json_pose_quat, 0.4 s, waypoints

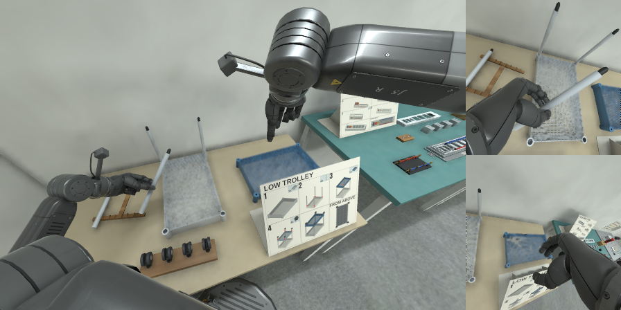R 432 48 468, 0 0 -100, 100 0 0, 44, tips 15 17 124, 24 77 125, 6 76 125, -10 40 66, -21 39 60. L 304 428 209, 37 -69 -62, -55 -70 46, 12, tips 15 -34 124, 24 -61 125, 6 -60 125, -10 -42 56, -22 -42 51. Base. Head 19 45. Camera 71 29 725, 66 23 -71, 33 -94 0
{"right": {"position": [0.432, 0.048, 0.468], "rotation": [0.000, 0.707, 0.708, -0.002], "gripper": 0.044, "thumb": [0.015, 0.017, 0.124], "index": [0.024, 0.077, 0.125], "middle": [0.006, 0.076, 0.125], "ring": [-0.010, 0.040, 0.066], "little": [-0.021, 0.039, 0.060]}, "left": {"position": [0.304, 0.428, 0.209], "rotation": [0.329, 0.875, -0.204, 0.290], "gripper": 0.012, "thumb": [0.015, -0.034, 0.124], "index": [0.024, -0.061, 0.125], "middle": [0.006, -0.060, 0.125], "ring": [-0.010, -0.042, 0.056], "little": [-0.022, -0.042, 0.051]}, "base": [0.000, 0.000, 0.000], "head": [0.334, 0.781]}

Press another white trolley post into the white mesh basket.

{"right": {"rotation": [-0.001, 0.707, 0.708, -0.003], "index": [0.024, 0.076, 0.125], "ring": [-0.010, 0.041, 0.066], "little": [-0.021, 0.039, 0.059]}, "left": {"position": [0.325, 0.330, 0.215], "rotation": [0.428, 0.739, -0.352, 0.381], "gripper": 0.000, "thumb": [0.017, -0.050, 0.118], "index": [0.022, -0.054, 0.123], "middle": [0.005, -0.052, 0.121], "ring": [-0.011, -0.042, 0.057]}}
